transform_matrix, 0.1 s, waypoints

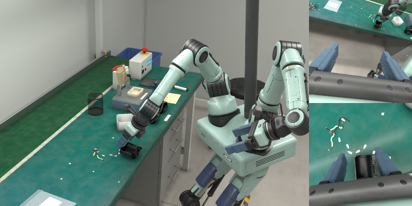R 430 -115 829, 30 -44 -85, -83 -56 0, 65. L 227 366 1060, 54 -64 -54, -73 -68 9, 94. Camera 985 1323 1774, -39 -81 -44, -91 41 4
right matrix: 0.478 -0.827 0.296 0.430 -0.700 -0.563 -0.440 -0.115 0.531 0.003 -0.848 0.829; gripper: 0.065
left matrix: 0.426 -0.727 0.539 0.227 -0.349 -0.682 -0.643 0.366 0.835 0.085 -0.544 1.060; gripper: 0.094

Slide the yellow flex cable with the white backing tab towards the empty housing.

right matrix: 0.485 -0.819 0.306 0.454 -0.696 -0.574 -0.432 -0.119 0.529 -0.004 -0.848 0.835; gripper: 0.062
left matrix: 0.426 -0.727 0.539 0.227 -0.349 -0.682 -0.643 0.366 0.835 0.086 -0.544 1.060
